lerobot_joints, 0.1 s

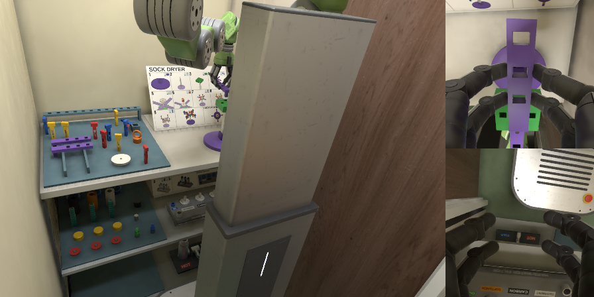R joints -4 -16 -3 82 155 89 58, 215 -187 665, -21 0 -98, -17 99 3, 50, tips 18 -33 147, 18 33 147, -18 33 147, -18 -33 147. L joints -41 55 27 15 139 120 -93, 548 -210 1087, 0 0 -100, -5 -100 0, 20, tips 18 18 146, 18 -18 146, -18 -18 146, -18 18 146. Torso joints 830. Base. Camera -535 403 1469, 74 -46 -49, -46 -88 13
{"right_j1.pos": -3.9, "right_j2.pos": -16.3, "right_j3.pos": -2.7, "right_j4.pos": 81.6, "right_j5.pos": 154.6, "right_j6.pos": 88.7, "right_j7.pos": 57.8, "right_grip.pos": 40, "right_thumb_x.pos": 18.1, "right_thumb_y.pos": -32.7, "right_thumb_z.pos": 146.7, "right_index_x.pos": 18.4, "right_index_y.pos": 33.2, "right_index_z.pos": 146.7, "right_middle_x.pos": -18.4, "right_middle_y.pos": 33.2, "right_middle_z.pos": 146.6, "right_ring_x.pos": -18.4, "right_ring_y.pos": -33.0, "right_ring_z.pos": 146.8, "left_j1.pos": -41.1, "left_j2.pos": 55.2, "left_j3.pos": 27.2, "left_j4.pos": 15.5, "left_j5.pos": 138.8, "left_j6.pos": 120.4, "left_j7.pos": -93.2, "left_grip.pos": 16, "left_thumb_x.pos": 18.4, "left_thumb_y.pos": 17.7, "left_thumb_z.pos": 145.7, "left_index_x.pos": 18.4, "left_index_y.pos": -17.9, "left_index_z.pos": 145.9, "left_middle_x.pos": -18.4, "left_middle_y.pos": -18.0, "left_middle_z.pos": 146.0, "left_ring_x.pos": -18.4, "left_ring_y.pos": 17.6, "left_ring_z.pos": 146.1, "t1.pos": 829.8, "forward.pos": 0.0, "left.pos": 0.0, "turn_left.pos": 0.0}

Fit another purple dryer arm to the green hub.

{"right_j1.pos": -4.0, "right_j2.pos": -16.4, "right_j3.pos": -2.7, "right_j4.pos": 81.6, "right_j5.pos": 154.6, "right_j6.pos": 88.7, "right_j7.pos": 57.8, "right_grip.pos": 40, "right_thumb_x.pos": 18.0, "right_thumb_y.pos": -32.7, "right_thumb_z.pos": 146.7, "right_index_x.pos": 18.4, "right_index_y.pos": 32.9, "right_index_z.pos": 146.6, "right_middle_x.pos": -18.4, "right_middle_y.pos": 33.0, "right_middle_z.pos": 146.6, "right_ring_x.pos": -18.4, "right_ring_y.pos": -33.9, "right_ring_z.pos": 146.5, "left_j1.pos": -41.0, "left_j2.pos": 54.2, "left_j3.pos": 28.4, "left_j4.pos": 15.6, "left_j5.pos": 138.5, "left_j6.pos": 120.9, "left_j7.pos": -93.5, "left_grip.pos": 4, "left_thumb_x.pos": 18.4, "left_thumb_y.pos": -3.3, "left_thumb_z.pos": 135.7, "left_index_x.pos": 18.4, "left_index_y.pos": 13.1, "left_index_z.pos": 129.9, "left_middle_x.pos": -18.4, "left_middle_y.pos": 13.0, "left_middle_z.pos": 130.0, "left_ring_x.pos": -18.4, "left_ring_y.pos": -13.4, "left_ring_z.pos": 130.1, "t1.pos": 829.8, "forward.pos": -0.1, "left.pos": 0.1, "turn_left.pos": 0.0}
